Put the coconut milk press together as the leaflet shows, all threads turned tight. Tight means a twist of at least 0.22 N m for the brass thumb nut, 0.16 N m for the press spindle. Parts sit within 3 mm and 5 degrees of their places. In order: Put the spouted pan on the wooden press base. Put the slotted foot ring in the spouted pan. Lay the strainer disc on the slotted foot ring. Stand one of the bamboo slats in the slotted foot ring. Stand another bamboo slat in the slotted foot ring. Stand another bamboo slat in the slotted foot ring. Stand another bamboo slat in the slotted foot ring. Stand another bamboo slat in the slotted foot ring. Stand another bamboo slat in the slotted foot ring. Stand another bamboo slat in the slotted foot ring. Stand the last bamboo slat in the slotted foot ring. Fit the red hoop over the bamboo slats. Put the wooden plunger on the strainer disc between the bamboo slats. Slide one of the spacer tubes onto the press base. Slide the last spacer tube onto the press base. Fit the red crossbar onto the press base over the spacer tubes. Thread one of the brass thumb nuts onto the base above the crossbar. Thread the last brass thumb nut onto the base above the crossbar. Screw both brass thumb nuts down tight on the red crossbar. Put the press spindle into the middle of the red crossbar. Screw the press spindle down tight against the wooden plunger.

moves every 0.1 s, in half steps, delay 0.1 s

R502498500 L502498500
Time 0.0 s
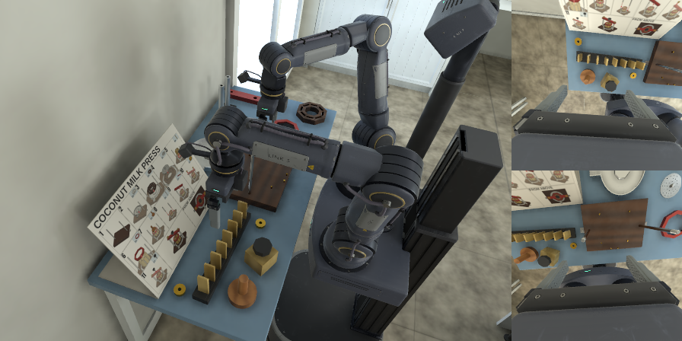C546 R520675466500600500532500595110e588613504 L493670388500600500532500595110e568613364

hold
B500499502
B500497503
B499496504
R504500503 B499494506
B499493508
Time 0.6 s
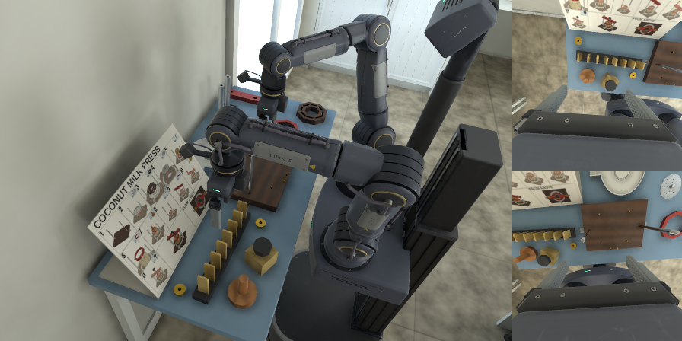C546 R520675466500600500531500595110e588613505 L494670388500600500531500595110e569613364

B499493509
B499492509
B499491510
B499490511
B499490511
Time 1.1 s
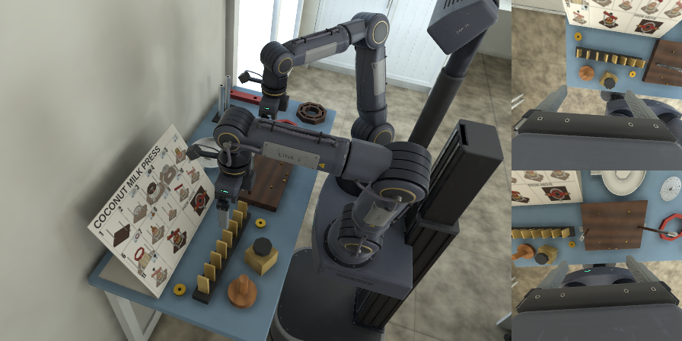C546 R521675467500600500527500596110e588613508 L498670388500600500528500596110e573613367

B499490512
B498490512
B498490511
B499490511
B499490511
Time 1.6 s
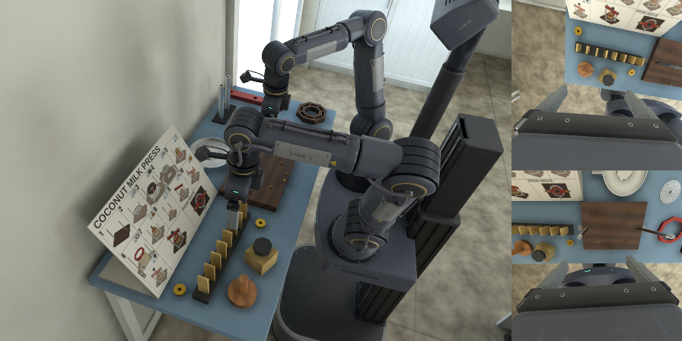C546 R522675469500600500523500597110e587613513 L503670388500600500523500597110e579613371

B499491510
B499492509
B499493508
B499494507
B499496505
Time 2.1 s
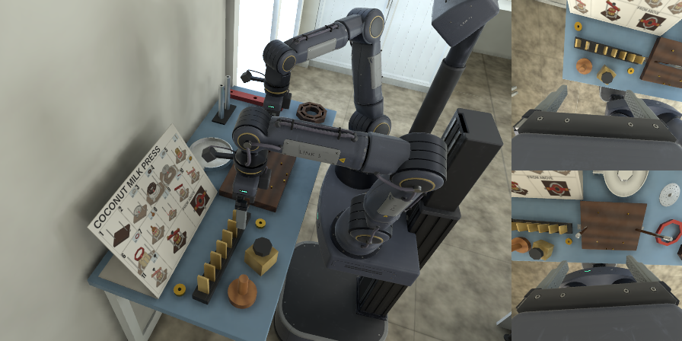C546 R523675470500600500520500598110e586613515 L506670389500600500520500598110e583613374

B500497504
hold
hold
hold
hold
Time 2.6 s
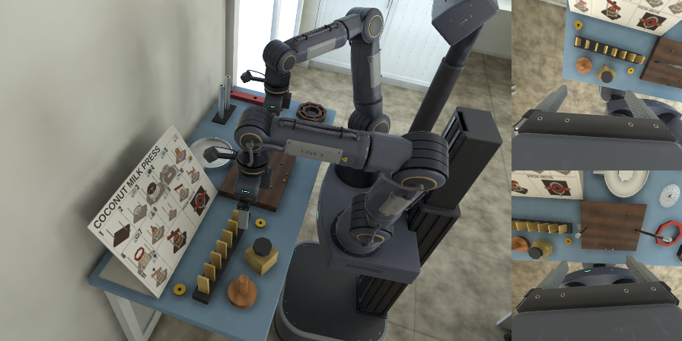C546 R523675470500600500519500598110e586613516 L507670389500600500519500598110e584613375

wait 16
R500502502
R488514512500508500500
R473530526500516500500
R454550543500524500500
R441564553500532500494
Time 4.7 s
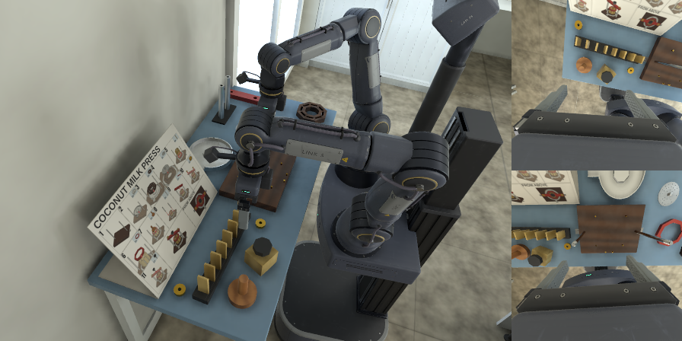C546 R517682475500600500529500596110e582614516 L507670389500600500519500598110e584613375

R433578560500536500500
R433584560500536502488
R433588560500538502500
R433588560500538502494
R436588558500536502500
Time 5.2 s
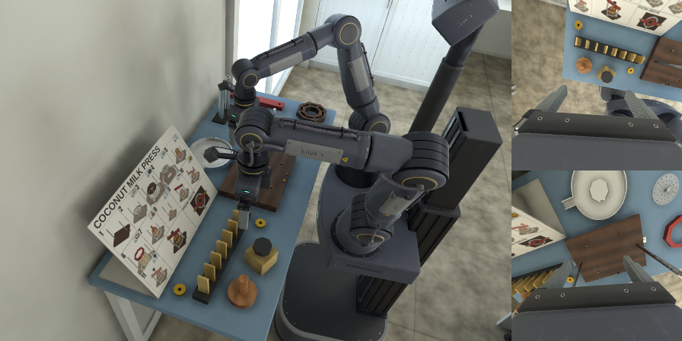C546 R500703489501600500558500582092e571619516 L507670389500600500519500598110e584613375

R436588558502534502494
R434588558502534500500
R434588558500536500494
R438584555500534502500
R441578551500532502500
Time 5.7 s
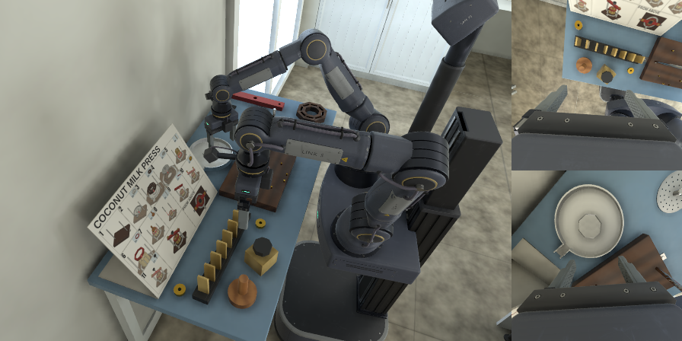C546 R482727505501600500581499558080e553632516 L507670389500600500519500598110e584613375

R455560539500524502500
R469542527500516502500
R486518514502508502500
R497504504500504502497
R502498500500500502497
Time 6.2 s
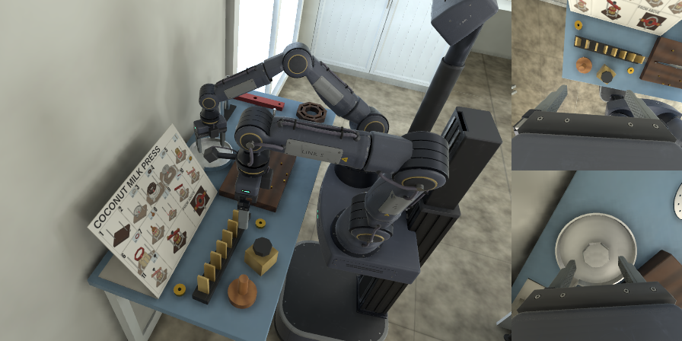C546 R473739513500600500590500544080e542644517 L507670389500600500519500598110e584613375

R502498500500500500500
hold
hold
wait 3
R504496501
hold
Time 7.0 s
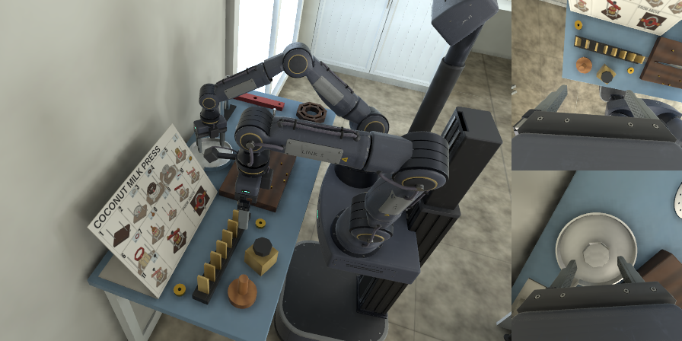C546 R473739513500600500590500544077e542644517 L507670389500600500519500598110e584613375

hold
hold
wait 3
R500518502
R497536504
R497542504
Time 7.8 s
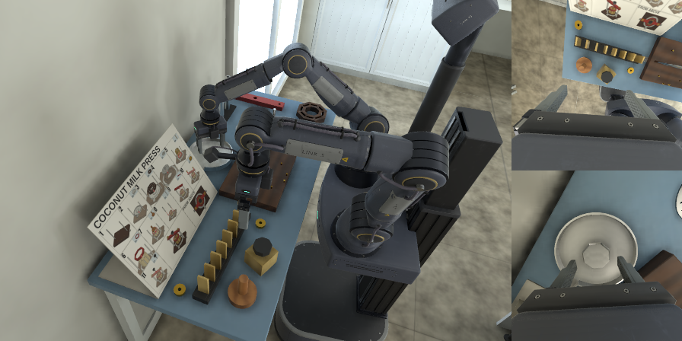C546 R473742513500600500590500544077e542645517 L507670389500600500519500598110e584613375

R500534502
R502522500
hold
hold
R502498500500498500460
R502498500500498500460
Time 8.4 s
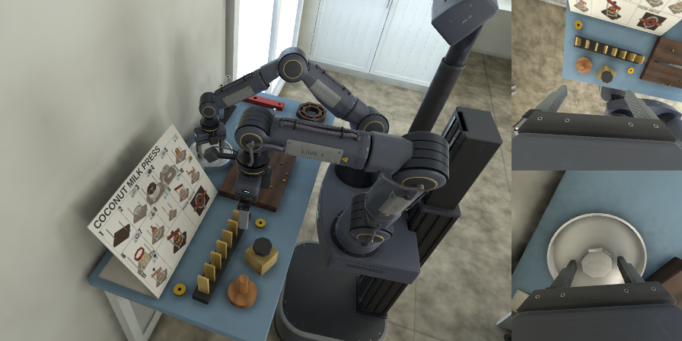C546 R472748514500600500590500544077e539649517 L507670389500600500519500598110e584613375

R502498500500500500460
hold
R502500500500500500460
R502500500500500500490
R502500500500500500490
R502500500500500500490
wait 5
R504478499
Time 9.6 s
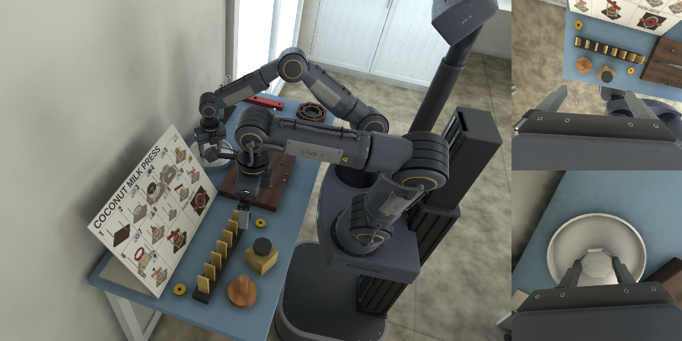C546 R472748514500600500590500544058e539649517 L507670389500600500519500598110e584613375

R506456499500496500500
R511438494500488502500
R522436489500480502500
R537446482500468500500
R549464476500456500500
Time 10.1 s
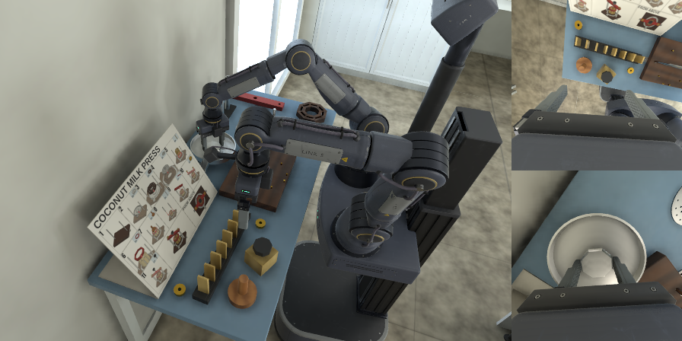C546 R476736512499600500584500554058e544642518 L507670389500600500519500598110e584613375

R558478469500446500500e536464516
R566484466500440500500
R568490467500438500500
R569490465500438500500
R567490464500438498500
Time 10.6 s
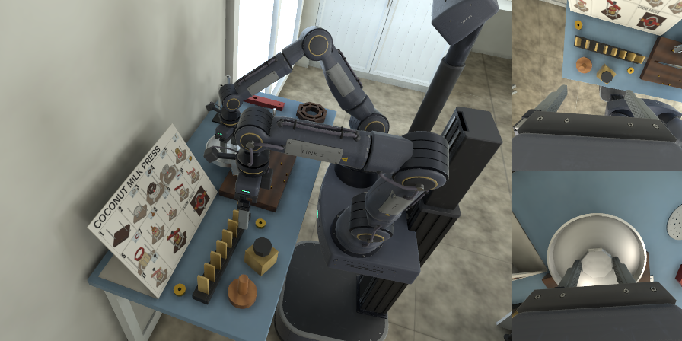C546 R492732503499600500544500590058e555631521 L507670389500600500519500598110e584613375

R566490466500438498500
R566492466500438498500
R566492466500440500500
R566492466498440500500
R562492470498444500500
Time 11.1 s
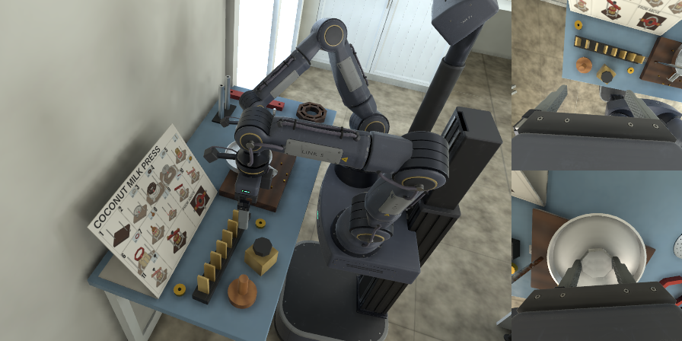C546 R510731493499600501487499599058e564625523 L507670389500600500519500598110e584613375

R551494476500454498500
R537498482500466500500
R522512489500482500500
R511522496
R504516499500498498500
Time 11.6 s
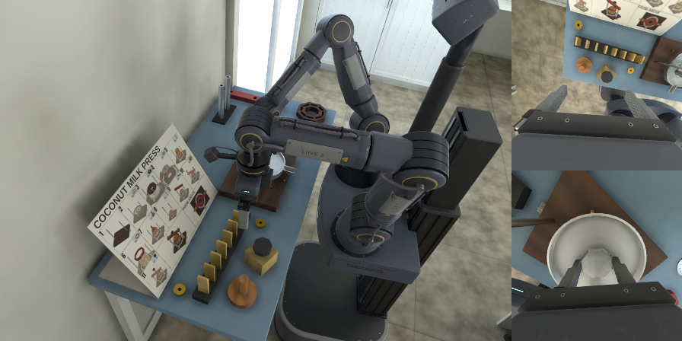C546 R520732488499600500456499590058e568623524 L507670389500600500519500598110e584613375

hold
hold
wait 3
R502498500
R502504500
R500508500
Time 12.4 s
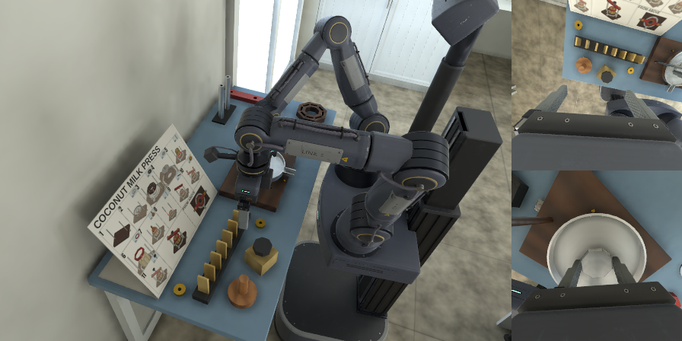C546 R520734488500600500455500589058e566624524 L507670389500600500519500598110e584613375

R500508502
R500508502500502502500
R502508502
R502508500
R502508500
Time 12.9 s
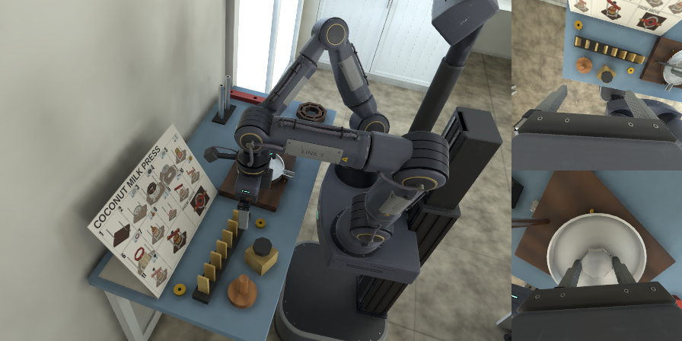C546 R519737488499600500456500590058e564625523 L507670389500600500519500598110e584613375

R502508500
R502508500
R502508500
R502504500
R502500500
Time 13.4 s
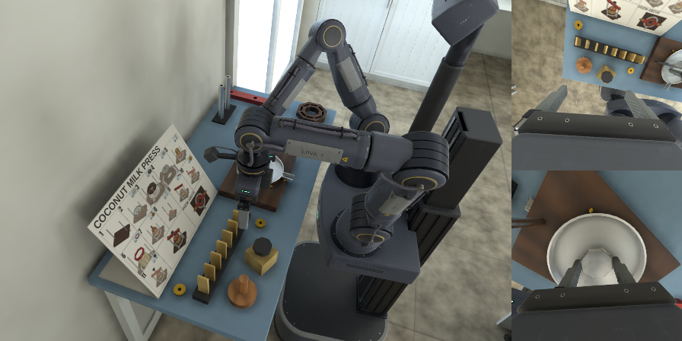C546 R519740488499600500456500590058e562626523 L507670389500600500519500598110e584613375

hold
hold
R502500500500500500514
hold
hold
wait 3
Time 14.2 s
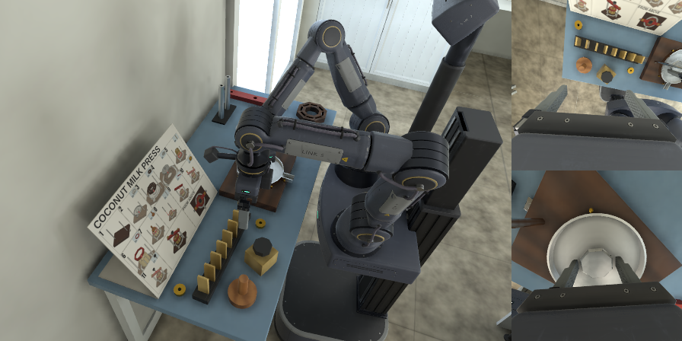C546 R519741488500600500456500590072e562626522 L507670389500600500519500598110e584613375

hold
hold
R502478500
R506456501
R520456503
R539472507
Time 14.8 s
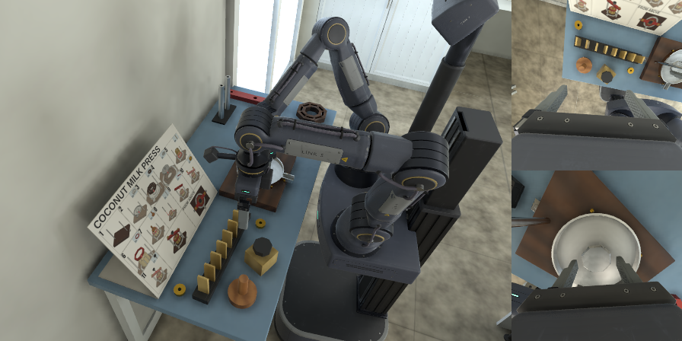C546 R520735488500600500456500590072e565624523 L507670389500600500519500598110e584613375

R569486511
R594494522500498500500
R607498538
R613500553
R604504572
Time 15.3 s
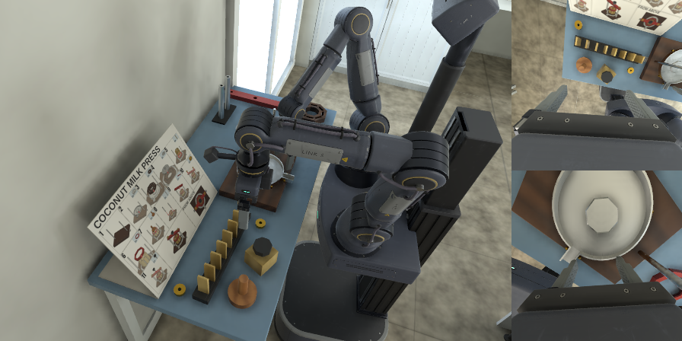C546 R543732495499600500455499589072e582617527 L507670389500600500519500598110e584613375

R589508586
R576508602
R563508610500498500500
R552508616
R543506623
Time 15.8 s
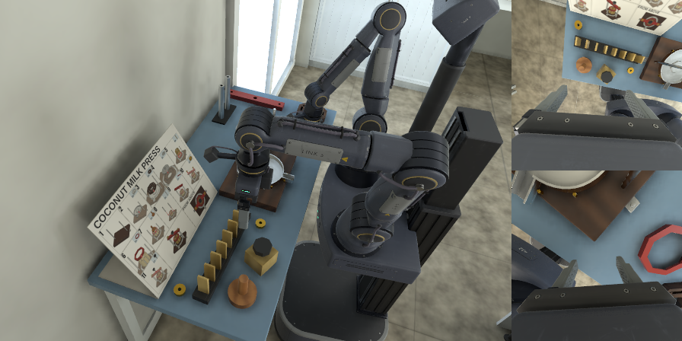C546 R564735520499600499454500589072e608614532 L507670389500600500519500598110e584613375

R534506625
R531508629502498498500
R532508627
R534508625502498500489
R541506620
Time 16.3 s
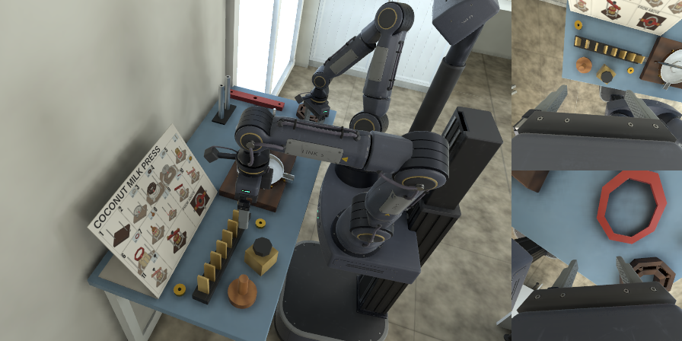C546 R575737556499600499453500588072e612614533 L507670389500600500519500598110e584613375

R544506611502500498480
R537506583
R529504559
R515500529
hold
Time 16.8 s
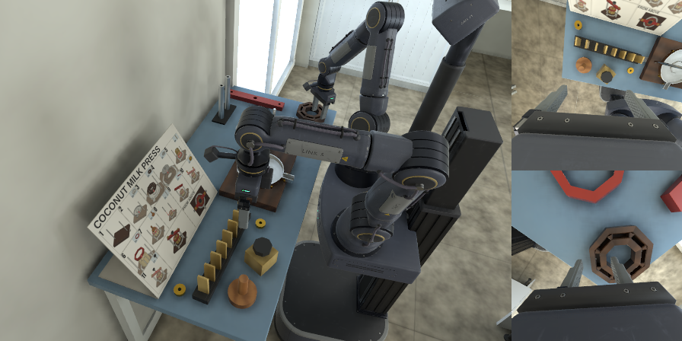C546 R583739576500600500453500588052e608616538 L507670389500600500519500598110e584613375

R502500500500498500500
hold
hold
hold
R500498498
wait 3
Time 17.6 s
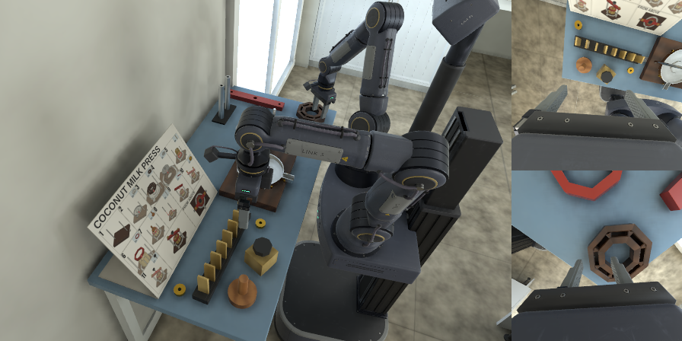C546 R583739576500600500453500588052e608616538 L507670389500600500519500598110e584613375

hold
hold
hold
hold
R500500498
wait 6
R504516503
R504532503
R504536503
R502532500
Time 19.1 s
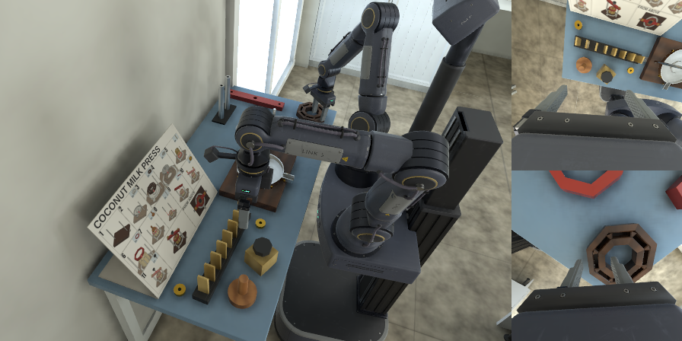C546 R584743577500600500452500588052e605618541 L507670389500600500519500598110e584613375

R502518498
hold
hold
R502498500500502500460
R500500500500502500460
R500500498500500500460
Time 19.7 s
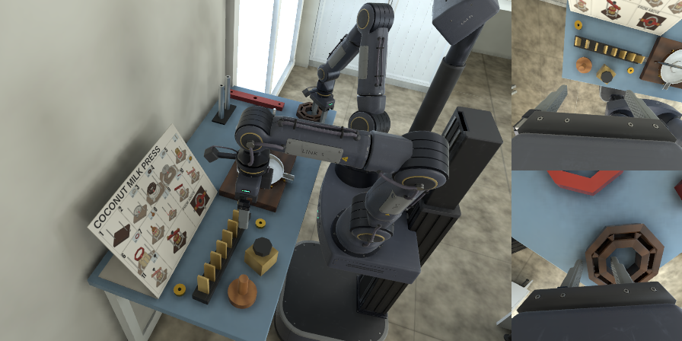C546 R584747577500600500453500588052e602620544 L507670389500600500519500598110e584613375

R502498498500500500460
R502498500502500500464
hold
hold
hold
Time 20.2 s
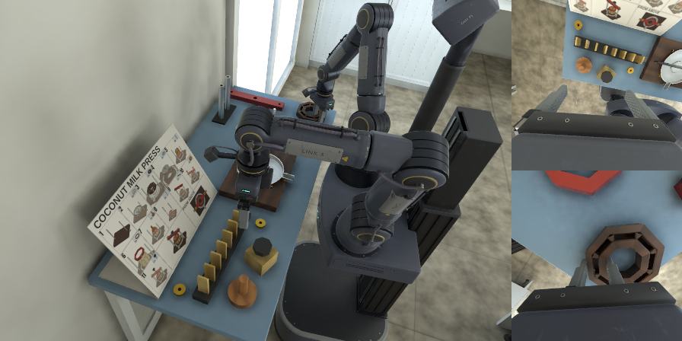C546 R584747577500600500453500588033e602620544 L507670389500600500519500598110e584613375

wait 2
R501478496
R497458491
R488446476
R479442458
R465430440
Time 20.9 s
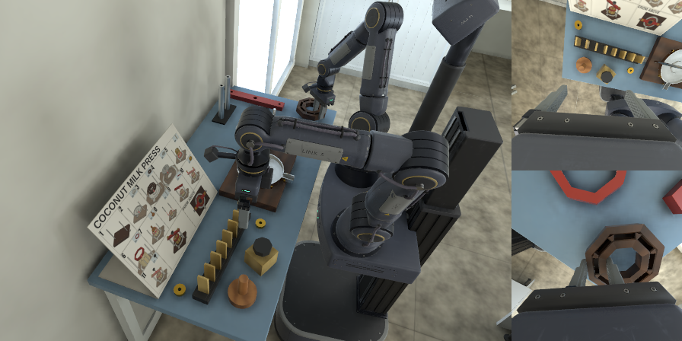C546 R582738573500600501453499588033e607616538 L507670389500600500519500598110e584613375

R458418426
R457414420
R457412420498500502500
R456414422
R455414419498502500500
